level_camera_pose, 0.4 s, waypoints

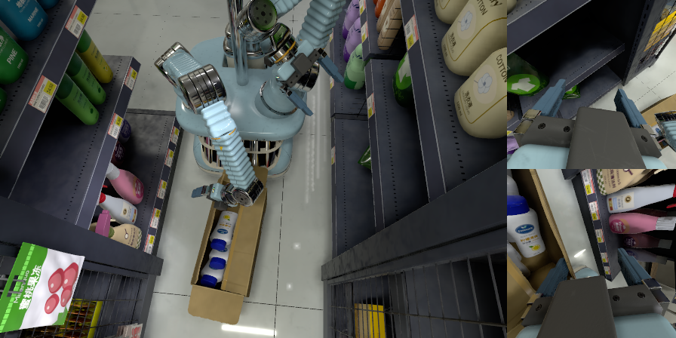R -196 989 323, -68 72 13, -71 -69 14, 94. L 143 578 444, 68 61 -41, -69 35 -64, 94. Camera 1312, -3 92 40, 100 3 0
R451747331432572513429431514094 L536644361568561459431535436094

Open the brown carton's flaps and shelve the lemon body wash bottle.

R434752334451587509415450517094 L525663349562572470424546454094
